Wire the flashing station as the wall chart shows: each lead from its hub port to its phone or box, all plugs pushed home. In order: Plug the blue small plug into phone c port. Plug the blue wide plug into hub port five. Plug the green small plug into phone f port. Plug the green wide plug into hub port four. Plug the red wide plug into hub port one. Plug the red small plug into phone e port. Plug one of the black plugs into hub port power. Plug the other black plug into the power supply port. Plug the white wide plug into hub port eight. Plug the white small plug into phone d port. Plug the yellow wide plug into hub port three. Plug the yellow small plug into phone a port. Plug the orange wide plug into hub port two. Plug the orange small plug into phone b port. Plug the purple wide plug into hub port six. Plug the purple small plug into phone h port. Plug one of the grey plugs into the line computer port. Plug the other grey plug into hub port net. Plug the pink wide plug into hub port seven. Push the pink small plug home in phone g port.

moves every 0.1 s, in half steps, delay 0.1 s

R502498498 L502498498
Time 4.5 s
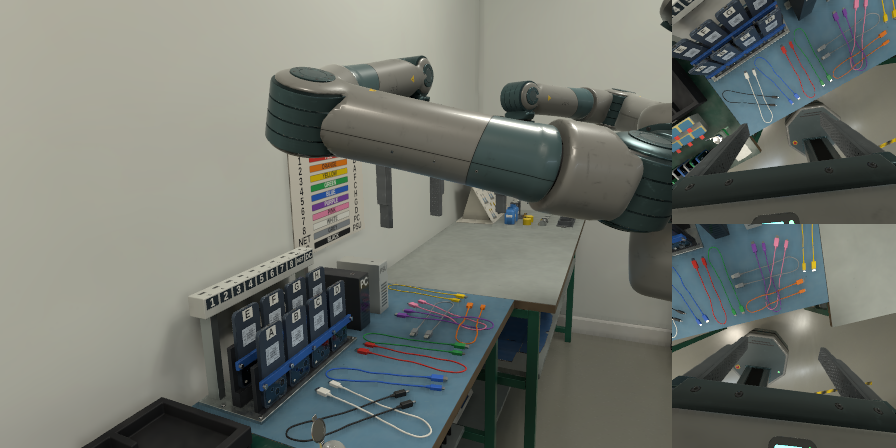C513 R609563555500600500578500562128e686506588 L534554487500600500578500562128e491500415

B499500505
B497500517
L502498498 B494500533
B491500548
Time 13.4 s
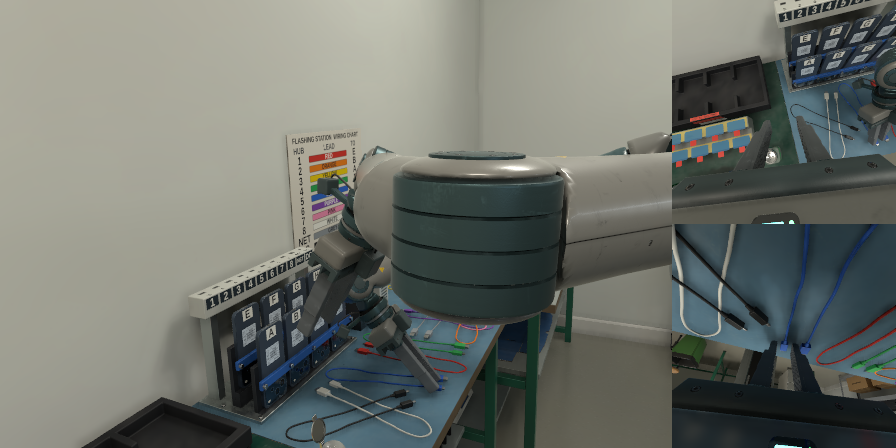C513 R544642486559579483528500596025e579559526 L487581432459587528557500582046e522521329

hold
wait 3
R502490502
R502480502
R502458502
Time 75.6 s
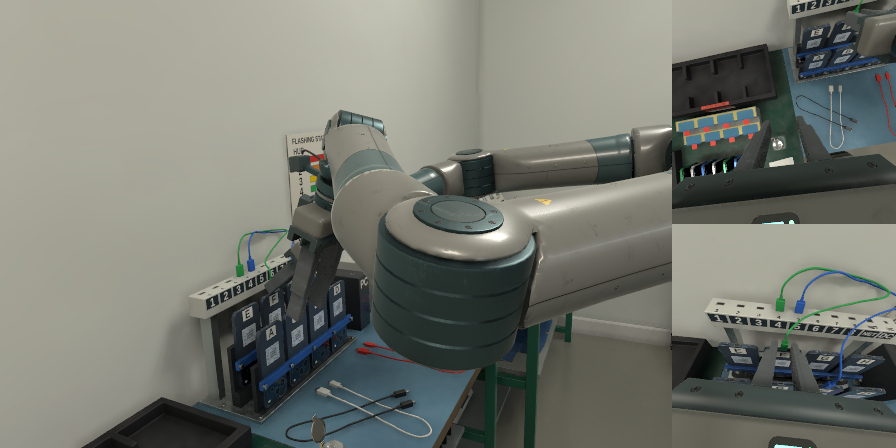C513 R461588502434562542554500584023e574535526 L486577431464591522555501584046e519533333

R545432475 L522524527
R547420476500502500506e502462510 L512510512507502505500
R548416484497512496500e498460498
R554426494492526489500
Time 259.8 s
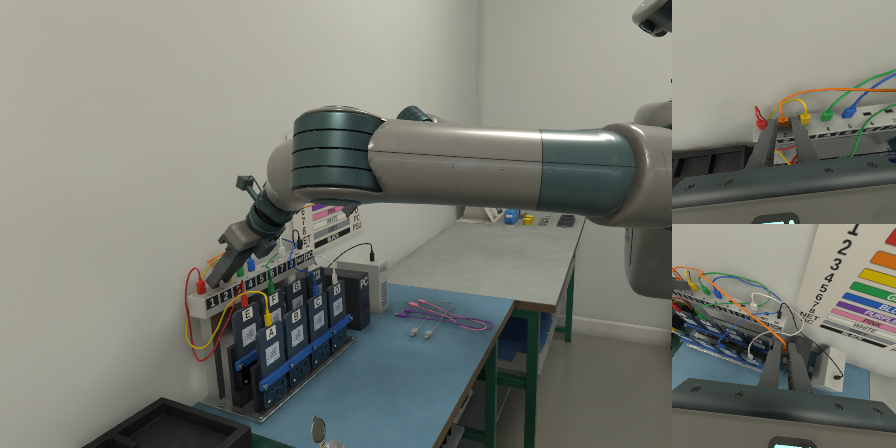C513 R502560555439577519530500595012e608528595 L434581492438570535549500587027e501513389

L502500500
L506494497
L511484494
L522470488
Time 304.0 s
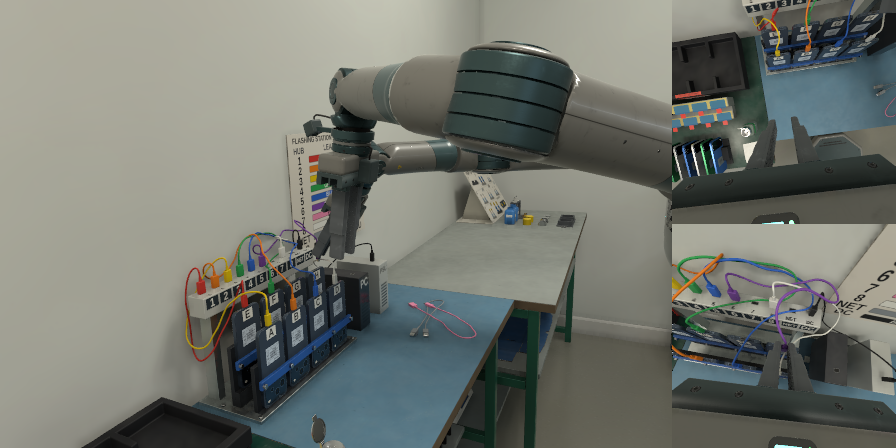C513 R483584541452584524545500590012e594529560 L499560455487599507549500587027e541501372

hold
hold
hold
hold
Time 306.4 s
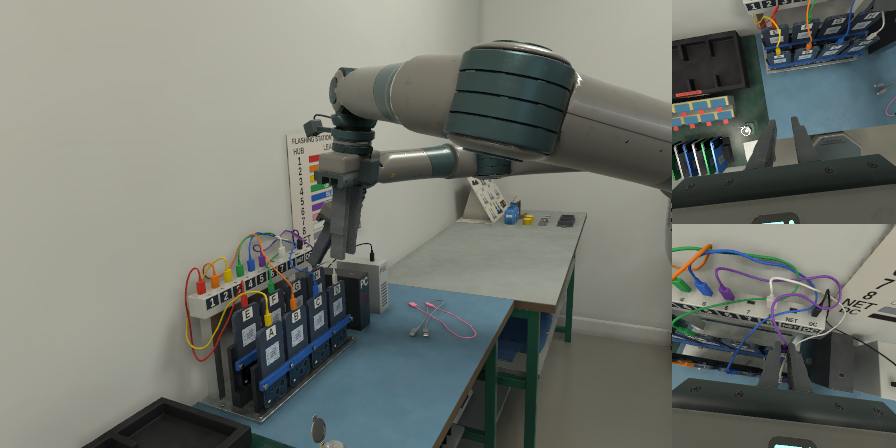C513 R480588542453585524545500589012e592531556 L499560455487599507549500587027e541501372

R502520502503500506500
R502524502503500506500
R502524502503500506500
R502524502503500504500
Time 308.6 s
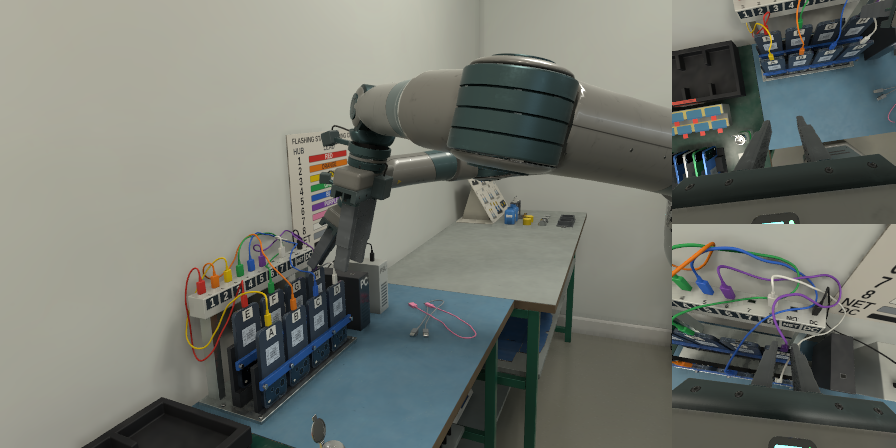C513 R481589542449582526545500589023e594532559 L502567460477596513551500586046e542504369

R517468493 L541566556521510529500
R527450490 L535546541518508522500
R532428485e507468517 L522522525
R536418486498500498504e507464517 Le498506502
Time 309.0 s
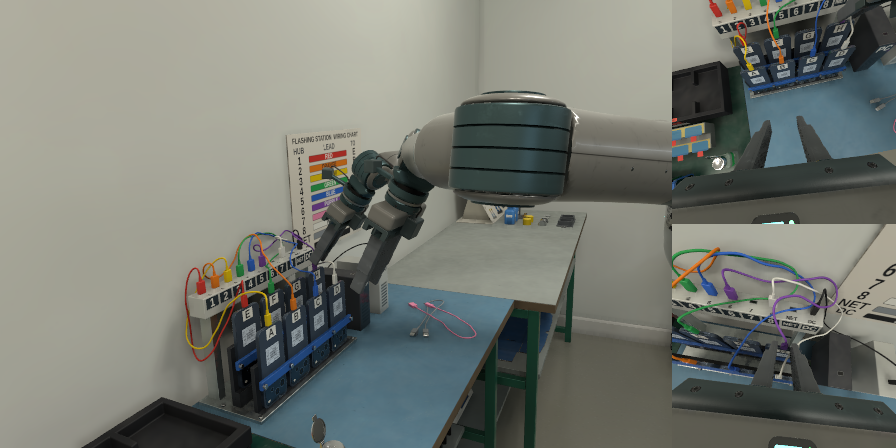C513 R483584540448581526545500589023e595528563 L509581471460588527556500583046e541513368

R545416487497504494500
R557428491492512489500 L502498502
R579468502484526476500
R599512513474540464500
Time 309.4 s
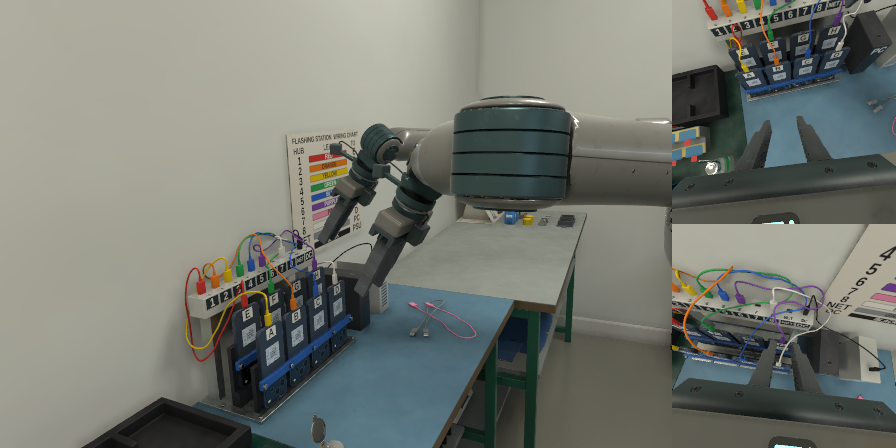C513 R490572538451583526548500588027e596522565 L510581471459587528556500583046e541512368

R615554523462554451500
R622578530451562447500
R626592529443566448500
R624592529438568453500
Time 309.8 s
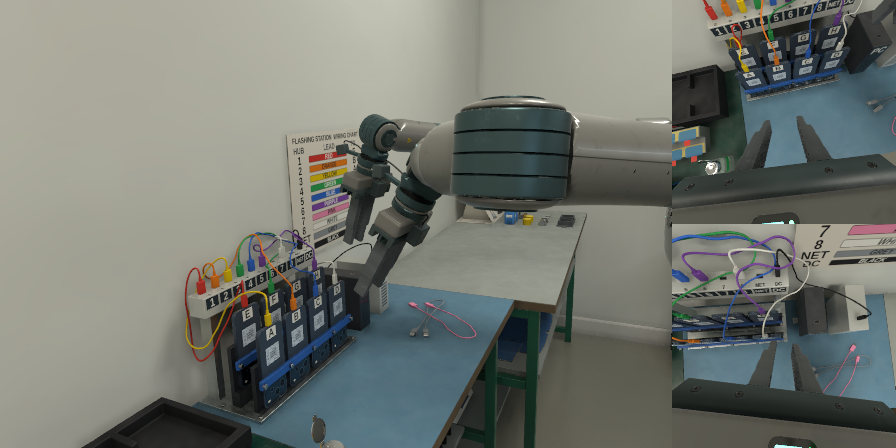C513 R508578541480596518570502571027e597524568 L510581471459587528557500582046e541512368

R621592526433568460500
R617588524430568464500
R613586525427568473500
R607584524424568480500
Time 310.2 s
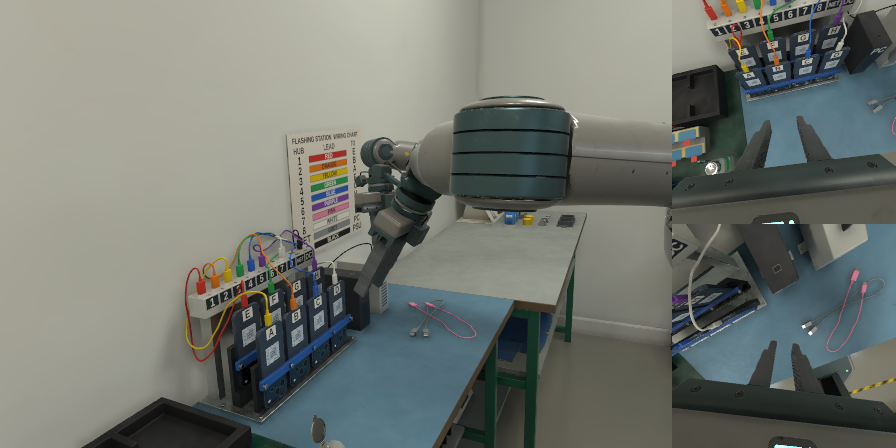C513 R528593546505598482593502536027e606539582 L510581471459587528557500582046e541512368

R597584523425566489500
R587584523432560494500e655646573
R568590520447546498500
R549596513464532500500
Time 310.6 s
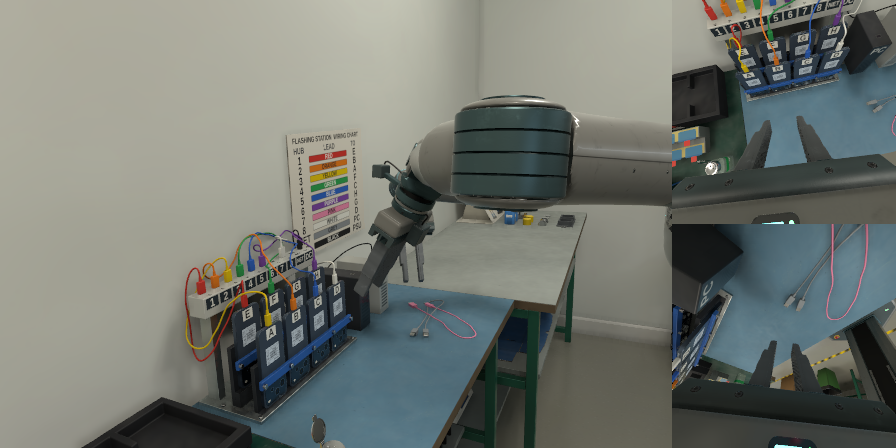C513 R544608550497581442600501497027e630563600 L510581472459587528557500582046e541513368

R527602506480518501500
R514600502490508500500
R506580499
R504556499
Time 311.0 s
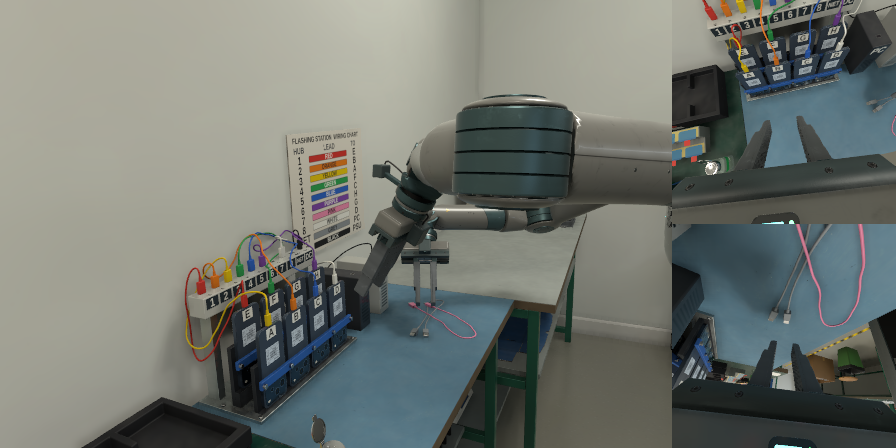C513 R550625552488571430599500483027e644578601 L510581471459587528557500583046e541513368

R504530499
hold
hold
hold
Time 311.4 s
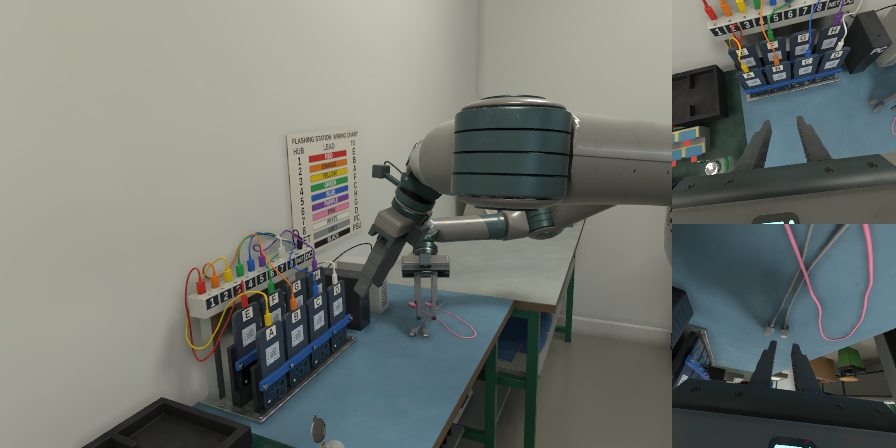C513 R551633552488570430599499483027e644581599 L510581471459587528557500582046e541512368

hold
hold
hold
R500498500
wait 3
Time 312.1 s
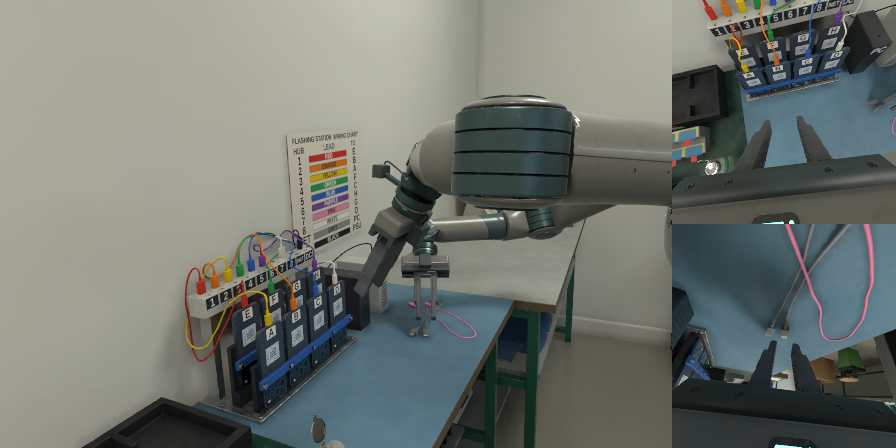C513 R550633552488570430599499483027e644581599 L510581471459587528557500583046e541512368

R502504500500498502500
R502512498500496502500
R502524498502494502500
R499532496502494502500
R500532498
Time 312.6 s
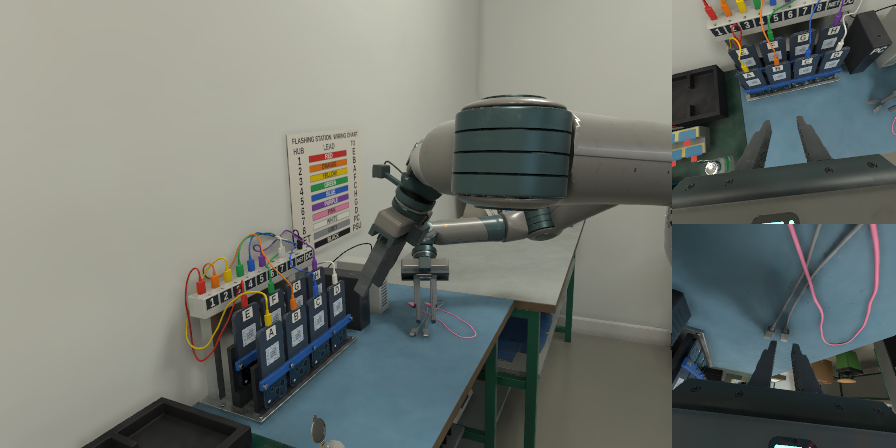C513 R550636551489571430599500485027e643582598 L510581471459587528556500583046e541512368

R502528498500496500500
R502520502
R502518500
R502520500
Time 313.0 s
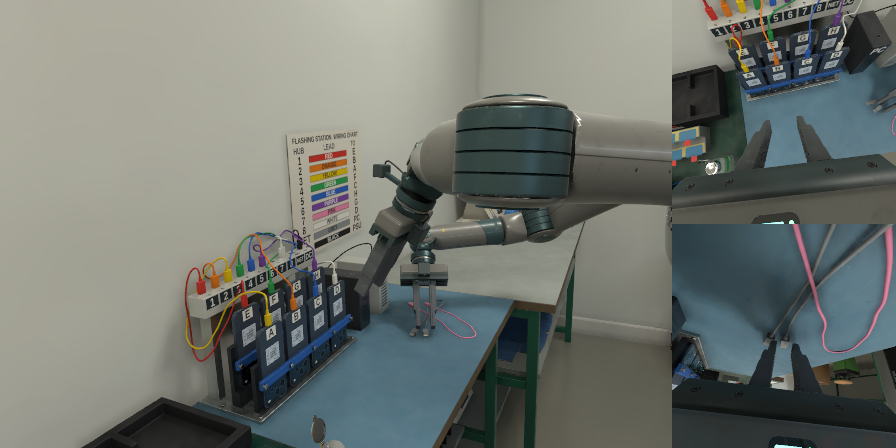C513 R550639551490570429599501487026e641583596 L510581471459587528557500582046e541512368

R502520500502502498474
hold
R508520501503500495500
hold
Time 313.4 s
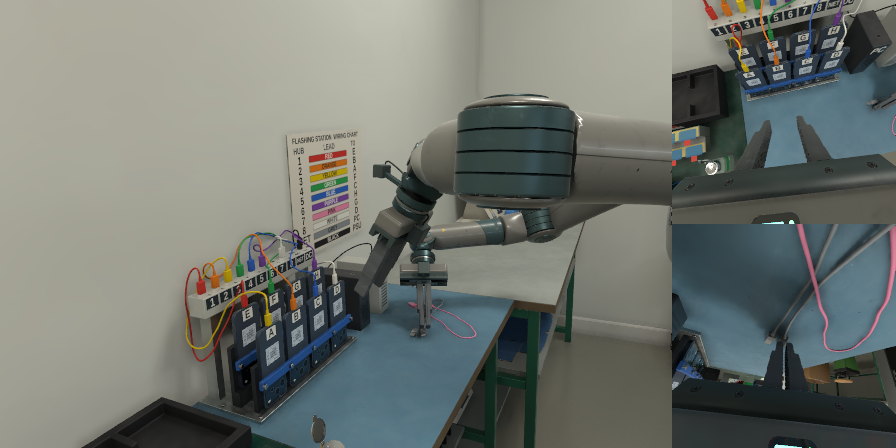C513 R550639551490570429599501487000e641583596 L510581471459587528557500582046e541513368

hold
hold
hold
R498520500504502499527
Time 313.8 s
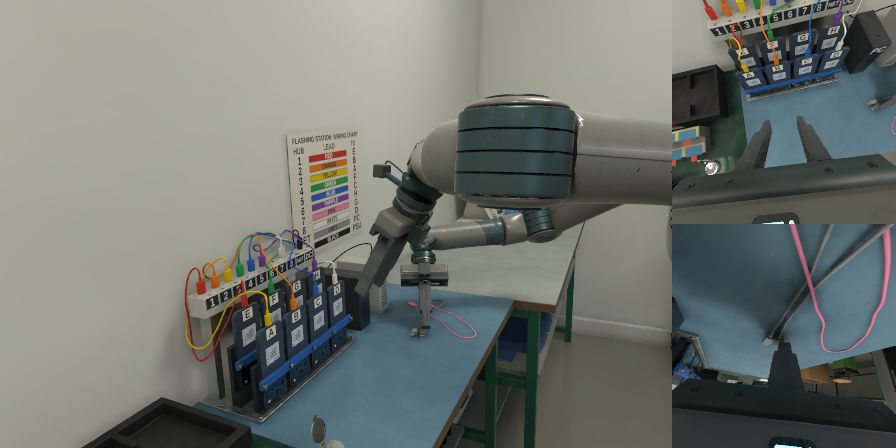C513 R550639551491570429599500488000e641583596 L510581471459587528557500582046e541513368

hold
hold
R504498499500500498500
hold
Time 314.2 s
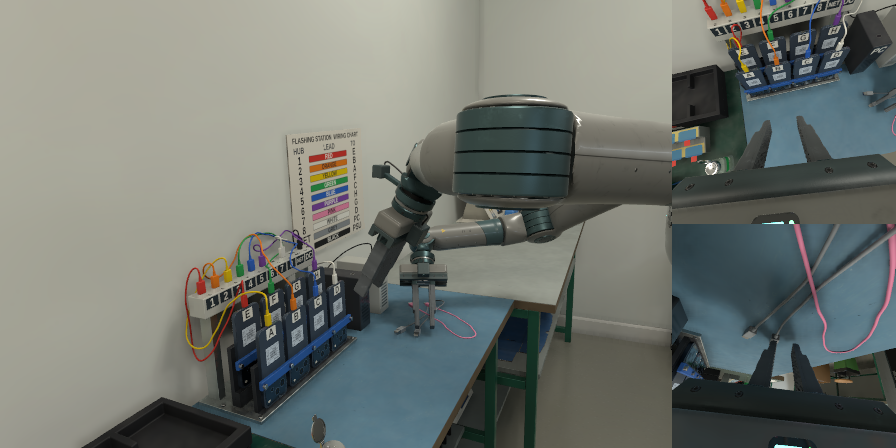C513 R549639551490569429599501487027e641583596 L510581471459587528556500583046e541513368

R508498499500500498489
hold
hold
R502494500502500500511
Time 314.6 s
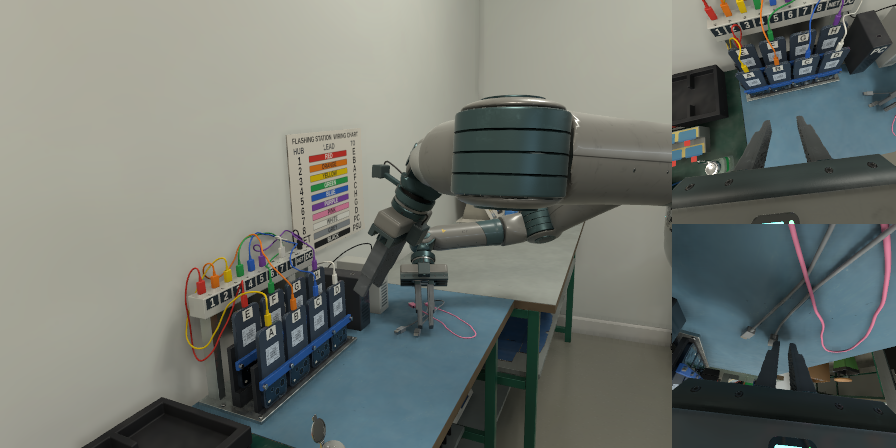C513 R550639552490569428599501487016e642583596 L510581472459587528556500583046e541513368

R502490500
R498482500
R496476501
R488474502502500500500
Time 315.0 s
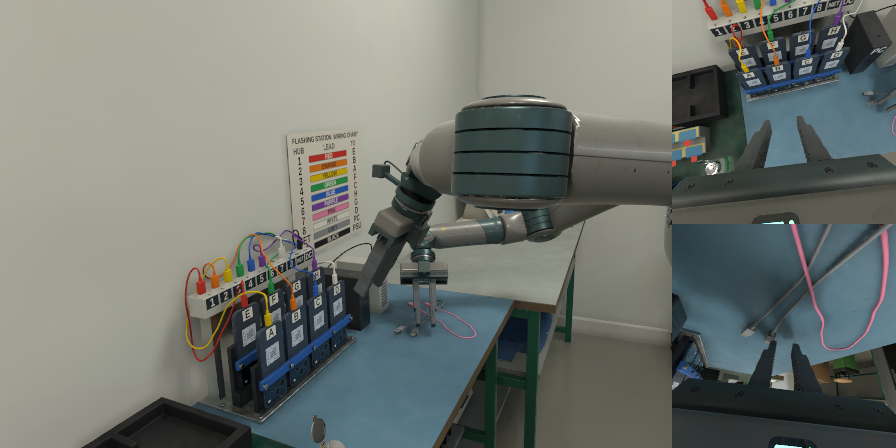C513 R550637552491570429599500487027e641582597 L510581471459587528557500583046e541512368

R482476501
R480482501504500499500
R484486500
R490490500
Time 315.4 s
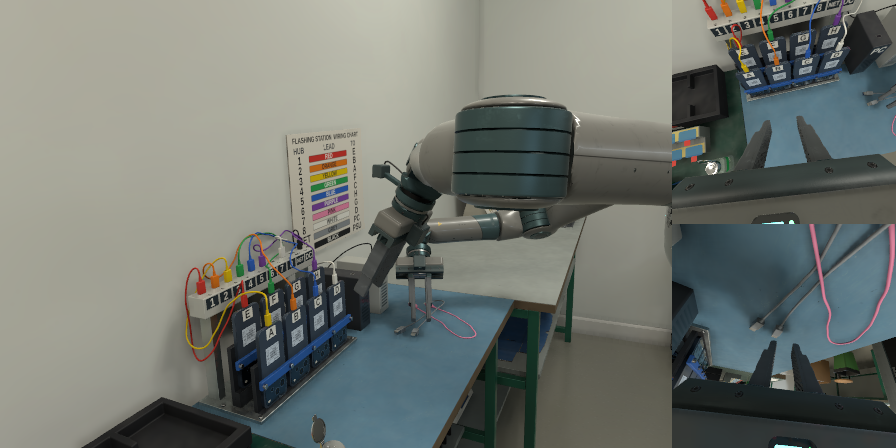C513 R546633552491571430599500487027e638580596 L510581471459587528556500583046e541512368

hold
hold
hold
R500504502500506500495
R498508502500514500500
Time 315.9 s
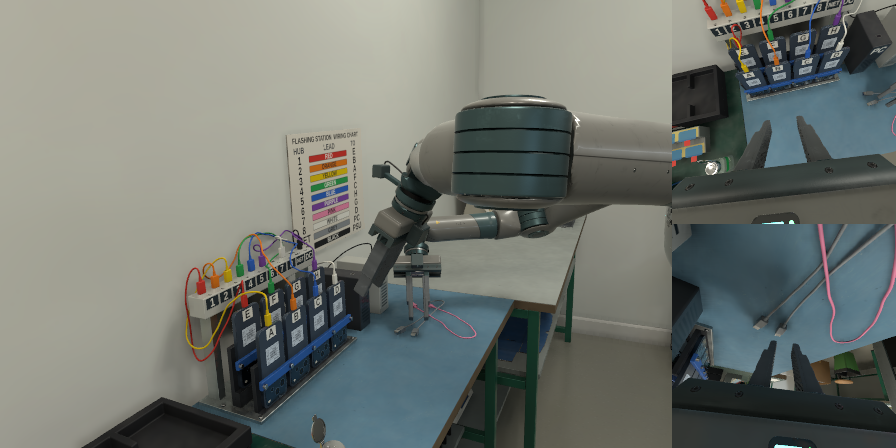C513 R546633552491571430599500487027e637579596 L510581471459587528557500582046e541512368

R494516503500528500500
R492522503500536500500
R492524503498538500500
R495524505498534500500
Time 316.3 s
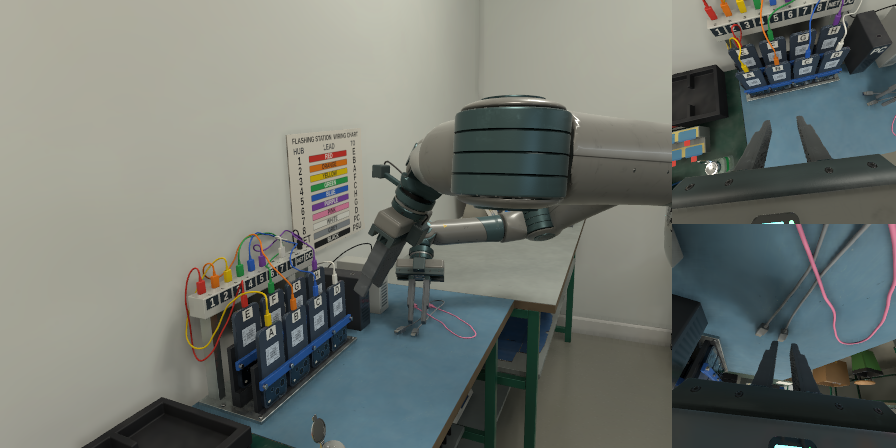C513 R544637552478571433595500469022e644583598 L510581471459587528557500582046e541512368

R496522503498524500500
R498522502
R500518500
R500514500
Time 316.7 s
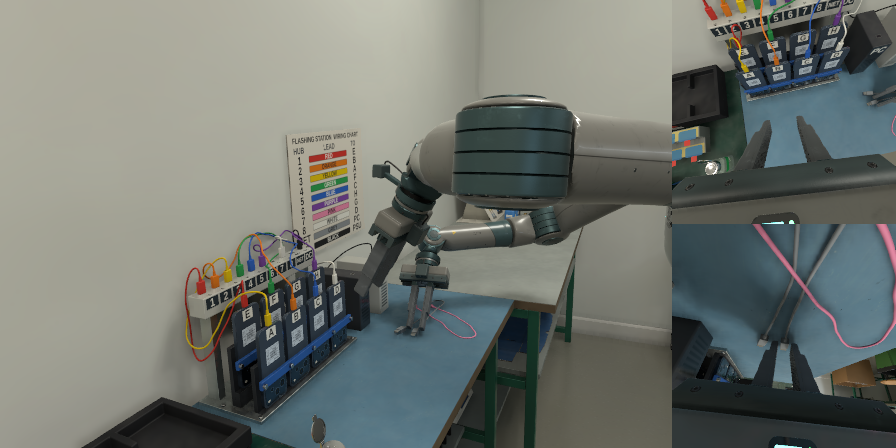C513 R543640553471571435591499459022e648586598 L510581471459587528557500583046e541512368

R502506500
hold
hold
R504500499500500500478
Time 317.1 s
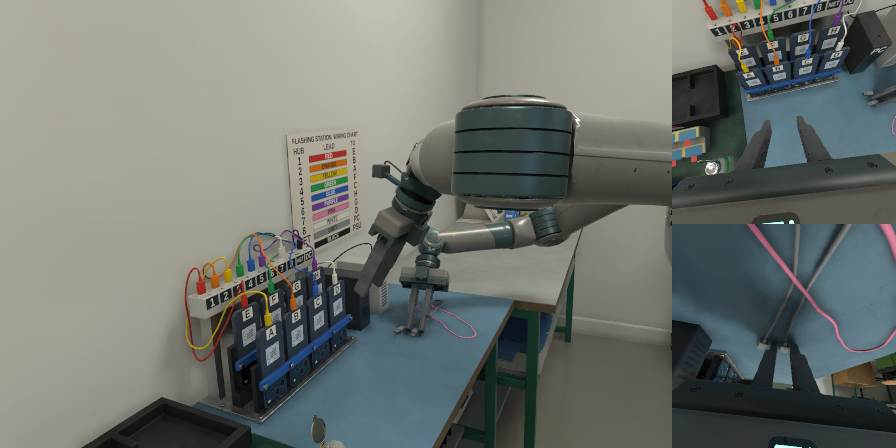C513 R543642553471571435591499459022e648586598 L510581471459587528557500583046e541512368

hold
hold
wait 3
R504492499
R504480499
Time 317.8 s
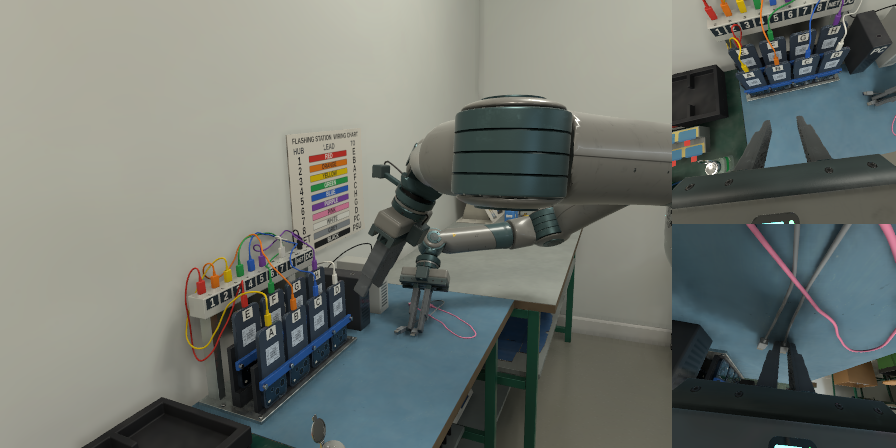C513 R543642553471571435591499459014e648586598 L510581471459587528557500583046e541513368

R502458500
R500436500
R504416497504494499500
R507404493510484496500
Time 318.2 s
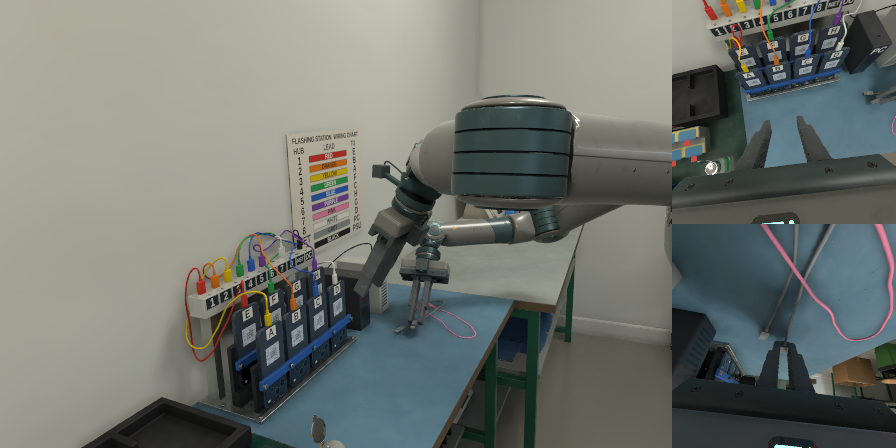C513 R543634553471571436591500459014e648584599 L510581472459587528557500582046e541512368

R514402486519466495500
R519408479529448493500
R524414474541430494500
R526416474550420494500
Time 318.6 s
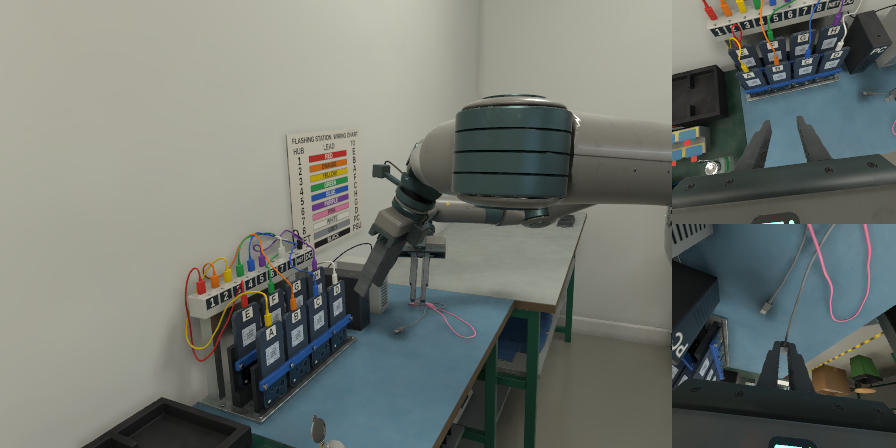C513 R546617549490581443599502485014e637569601 L510581472459587528556500583046e541512368

R524418474553414500500
R523418476554414506500
R519416477553414514500
R515414477550414521500e442390477
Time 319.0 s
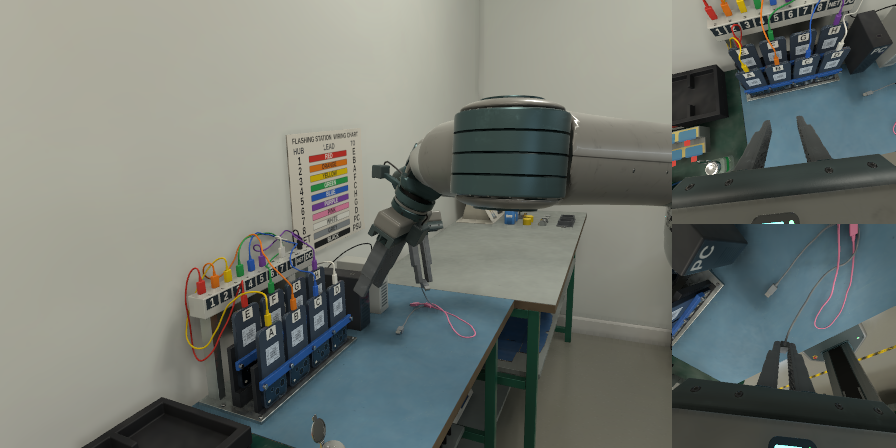C513 R549604545509594468595501530014e624556597 L509581471459587528556500583046e541512368

R510414476547414527500e459392486
R508414474541414532500
R506414471536414537500
R501412469531414542500 L505498503
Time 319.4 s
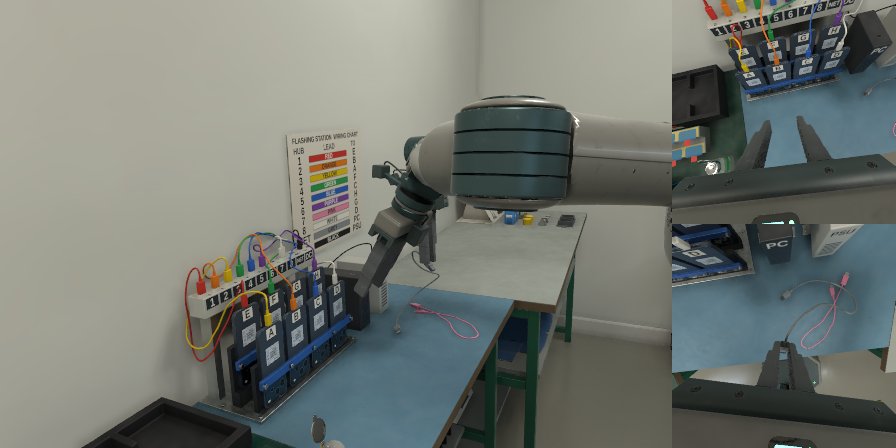C513 R550588540497600501562501578014e616535595 L510581471459587528557500583046e541512368

R499410466523414545500 L507500507500504502500
R498406464518418548500 L515506516502510502500
R501398465513428543500 L531518540505522505500
R501386469508442535500 L548530563507536509500
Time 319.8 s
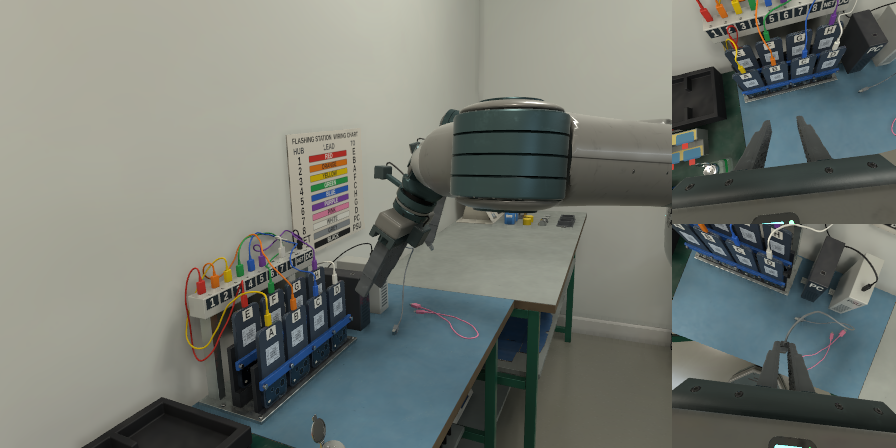C513 R550572534468594505517500599014e620526599 L511583474460586532561499579046e540514369

R501368480503462522500 L568542588512552512500
R502356488500480512500 L581550605514562514500e479538536
R501344496 L593554613518568511500e479542544
R502342498 L595556617520570511500e477546548
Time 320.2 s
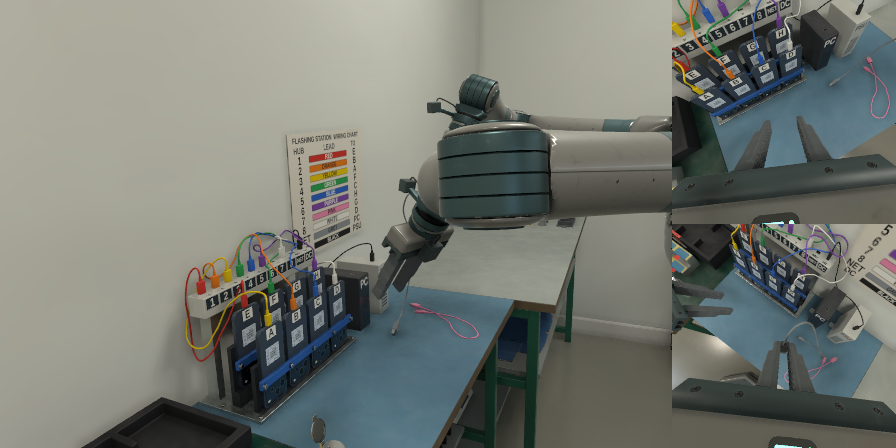C513 R550548531458591500500500600014e622513600 L524591491468580550584500554046e537520375

R504346499500498500500 L595554613520568509500e477548550
R504358499e506402475 L589548602519562507500e480546554
R504386501e513410480 L571536580517550505500e483534547
R504418501e514432486 L551526557512536502500
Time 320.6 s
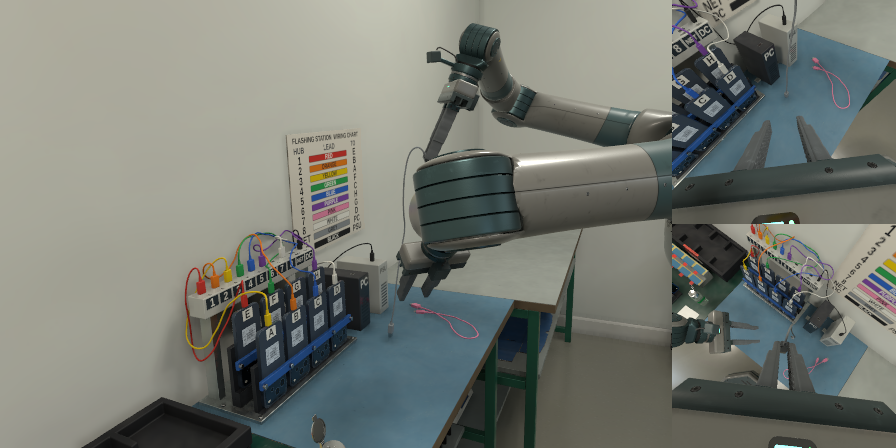C513 R550526531458591500499500600014e622500596 L537599507484574566597500523046e534526381

R504454501e509464493 L531514532
hold
hold
hold
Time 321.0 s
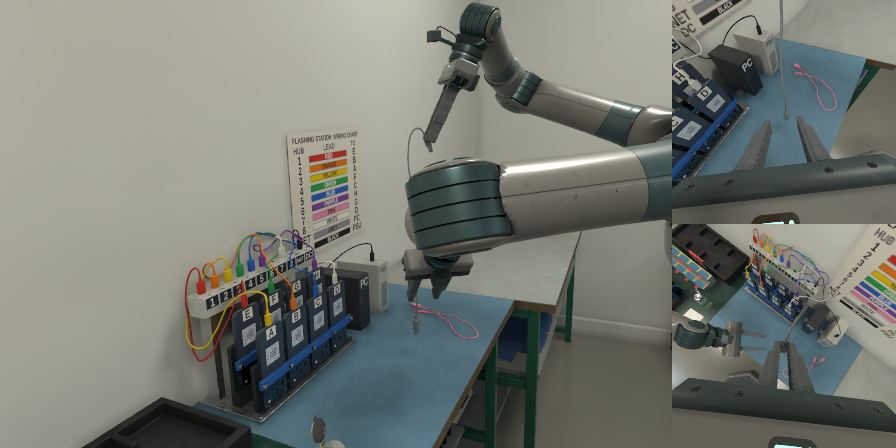C513 R550518531458591500499500600014e624491594 L542602513492571570599500512046e532528386

hold
hold
hold
hold
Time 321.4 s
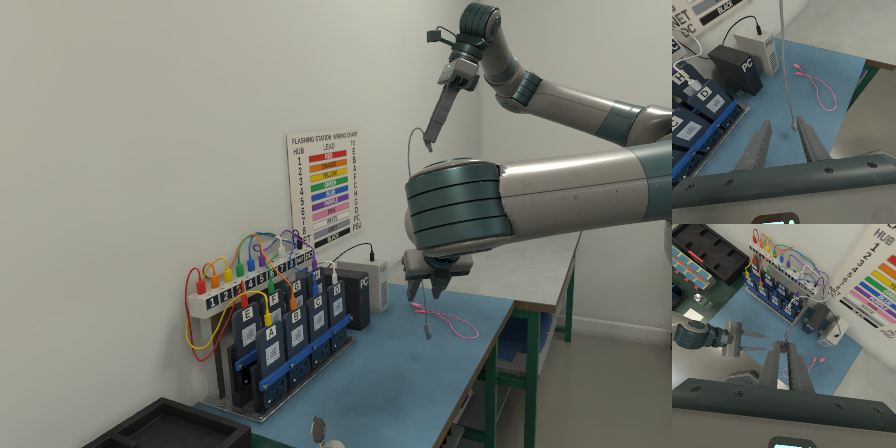C513 R550518532458591500499500600014e624491594 L542602513492571570599500512046e532528386

hold
R504500501
hold
hold
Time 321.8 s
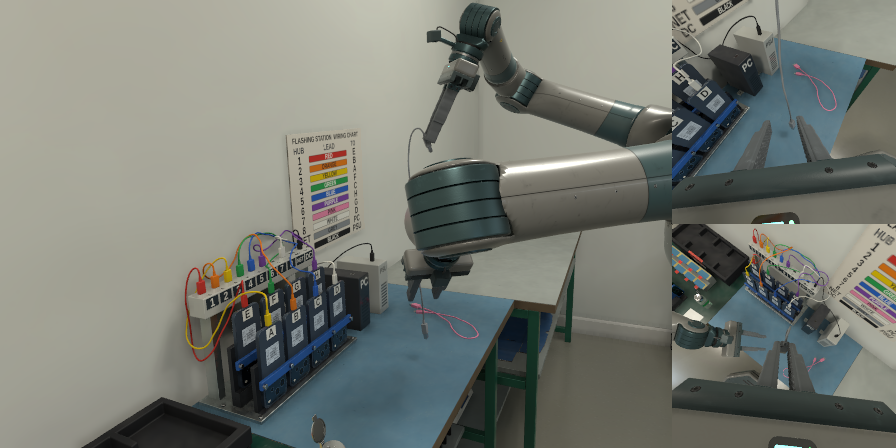C513 R550518532458591500499500600014e624491595 L542602513492571570599500512046e533528386

R504498499
hold
hold
hold
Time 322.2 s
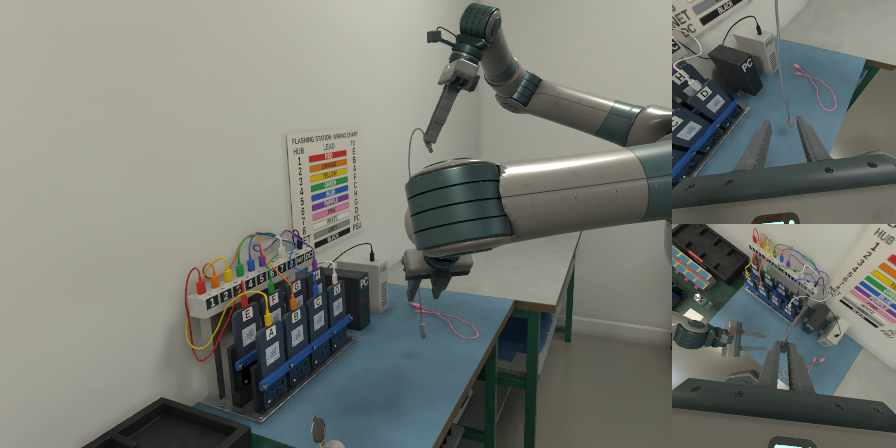C513 R550518532458591500499500600014e624491595 L542602513492571570599500512046e533528386

hold
hold
hold
hold
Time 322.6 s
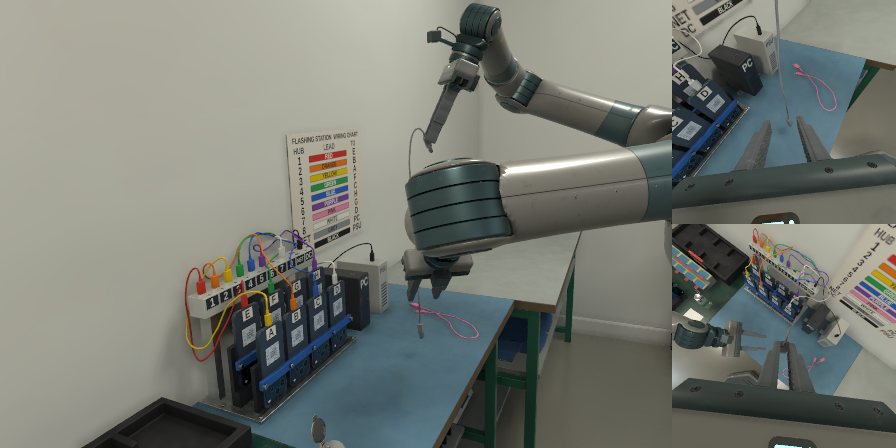C513 R550518531458591500499500600014e624491595 L542602513492571570599500512046e532528386

hold
hold
hold
hold
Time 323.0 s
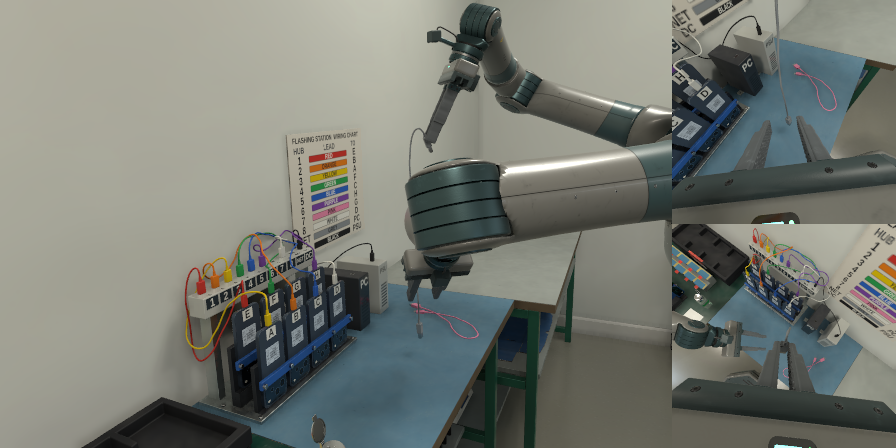C513 R550518531458591500499500600014e624491595 L542602513492571570599500512046e533528386

hold
hold
hold
hold
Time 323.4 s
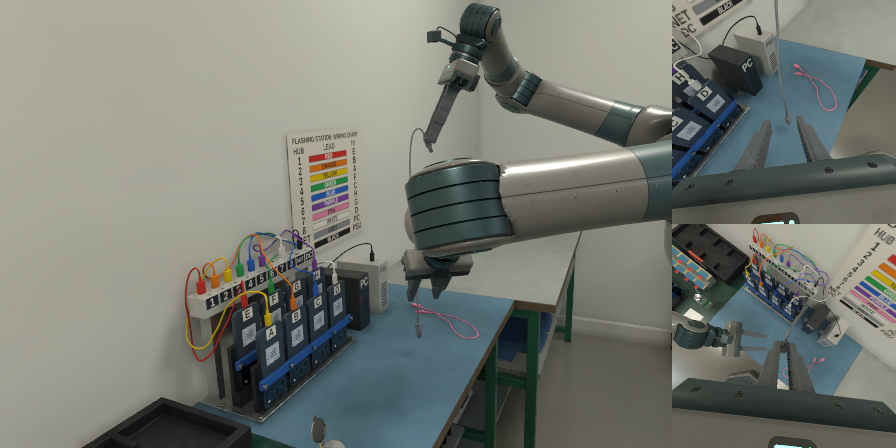C513 R550518531458591500499500600014e624491595 L542602513492571570599500512046e533528386

hold
hold
hold
hold
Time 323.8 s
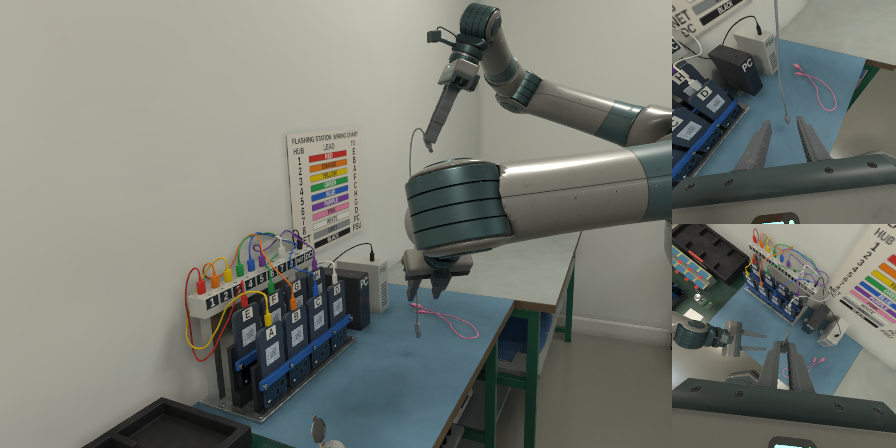C513 R550518531458591500499500600014e624491595 L542602513492571570599500512046e533528386

hold
hold
hold
hold
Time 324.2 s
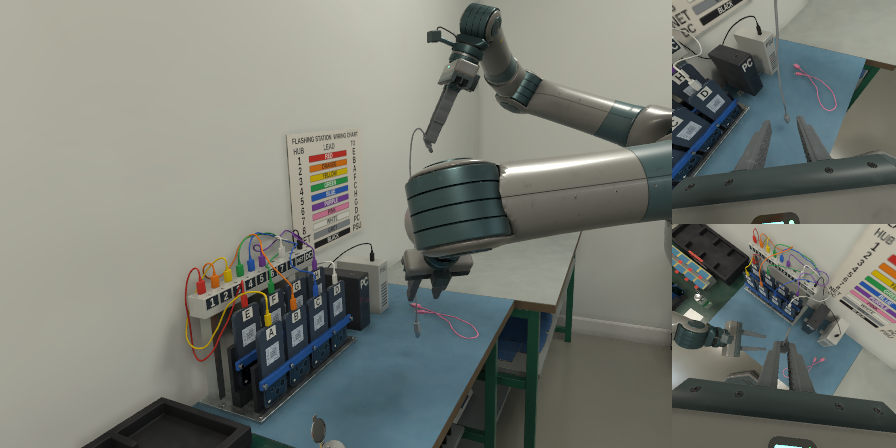C513 R550518531458591500499500600014e624491595 L542602513492571570599500512046e533528386

hold
hold
hold
hold
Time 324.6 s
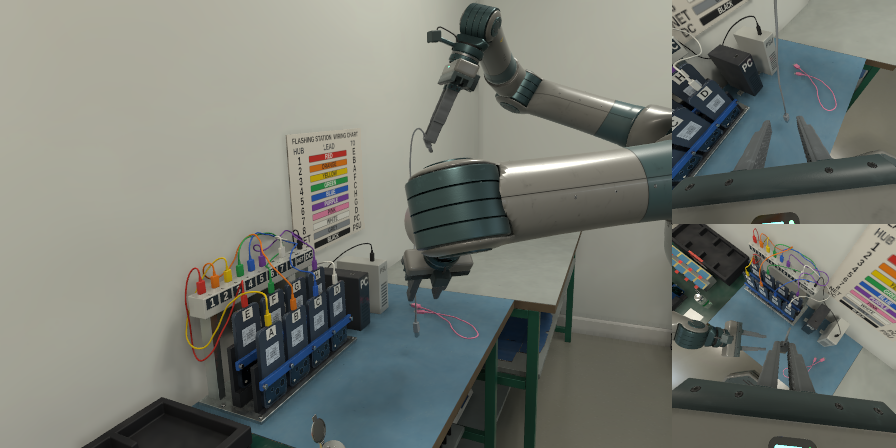C513 R550518531458591500499500600014e624491595 L542602513492571570599500512046e533528386

hold
hold
hold
hold
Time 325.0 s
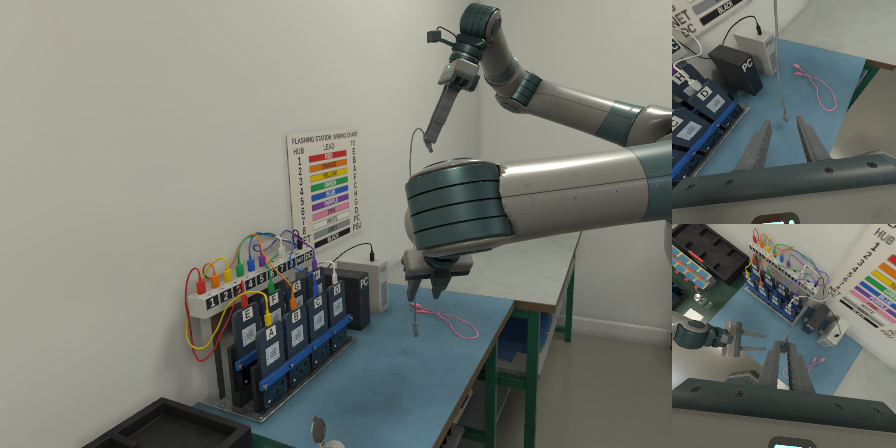C513 R550518531458591500499500600014e624491595 L542602513492571570599500512046e533528386

hold
hold
hold
hold
hold
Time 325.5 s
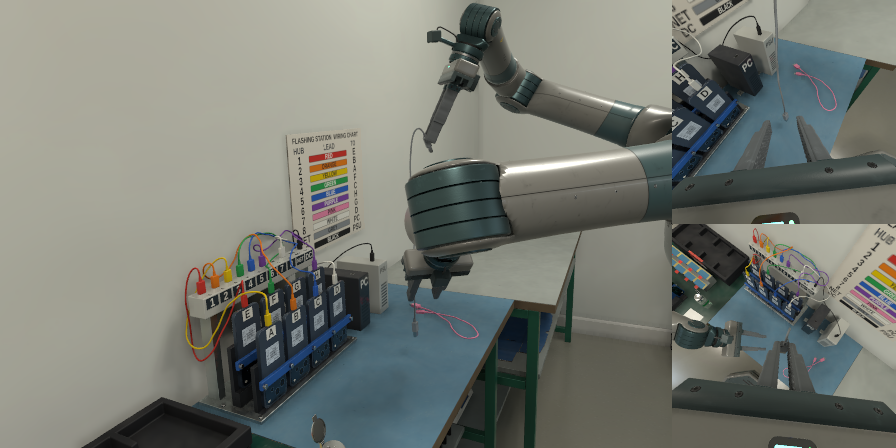C513 R550518531458591500499500600014e624491595 L542602513492571570599500512046e533528386

hold
hold
hold
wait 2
L507508505498492500500
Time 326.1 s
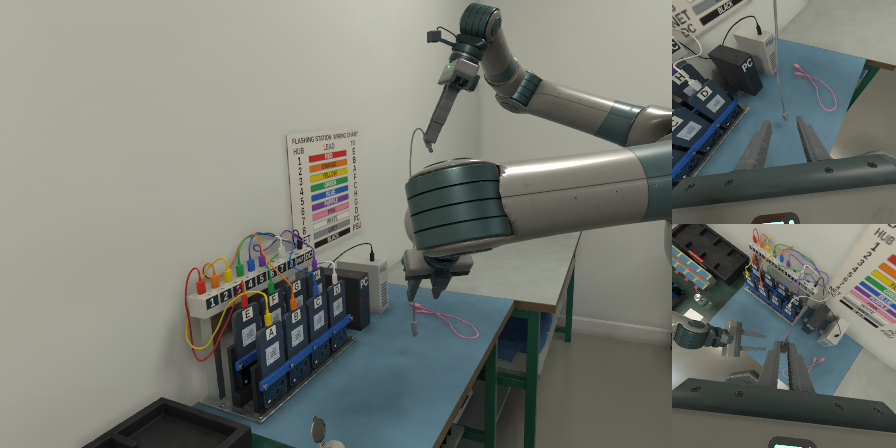C513 R550518531458591500499500600014e624491595 L542602513492571570599500512046e533528386

L514520510496480501500
L523540521492460499500
L527554532490442498500
L527568542487426496500
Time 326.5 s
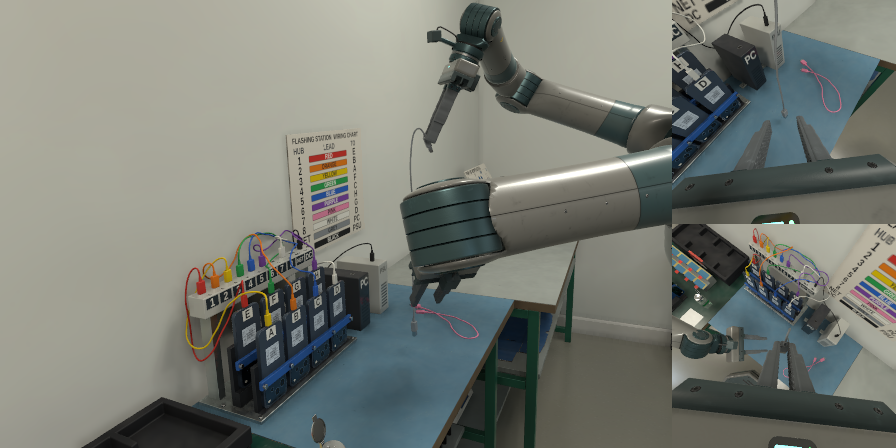C513 R550518531458591500499500600014e624491595 L544607515482573566597500526046e532534390

L524574547487418494500
L515574546487418494500
L507568543489424492500
L494556539491440493500
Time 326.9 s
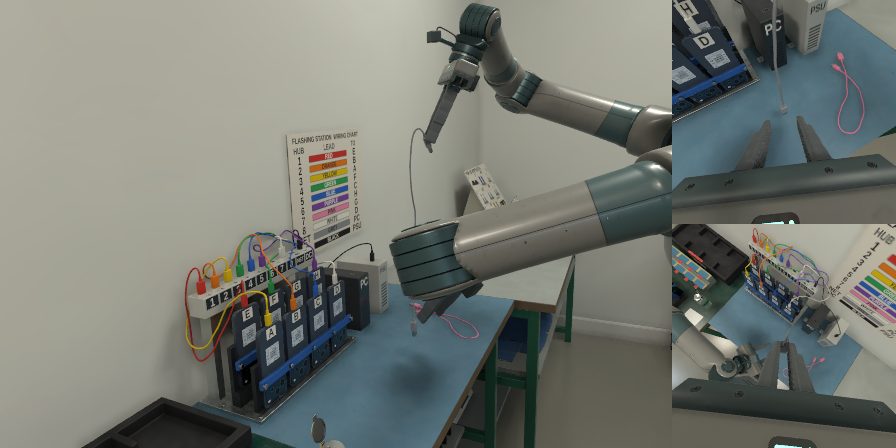C513 R550518532458591500499500600014e624491595 L547620523459579546574500567046e531552417

L483544535493458493500
L472528531495476497500
L469518525497490496500
L473510518
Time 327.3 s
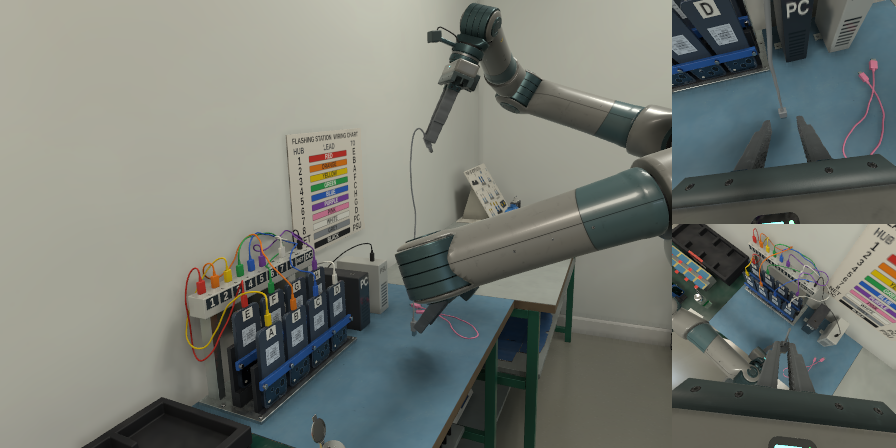C513 R550518532458591500499500600014e624491595 L543628529453583531556500583046e535560435

L480504513500500498500
hold
L496498503
hold
